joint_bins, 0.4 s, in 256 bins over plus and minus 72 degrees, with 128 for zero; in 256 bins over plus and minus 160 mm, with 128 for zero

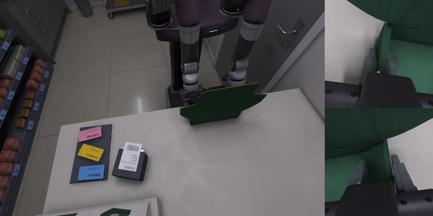R joints -15 41 28 103 17 -25 -4, 506 -101 919, 54 1 -84, 1 -100 -1, 46. L joints -13 40 40 92 18 -24 -5, 500 112 886, 52 1 -85, 1 -100 -1, 13. Torso joints 801. Base. Camera 852 -238 1605, -50 -1 -87, 13 99 -9

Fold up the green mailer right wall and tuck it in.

131 131 130 125 124 126 129 73 128 128 128 128 128 128 128 11 128 128 128 128
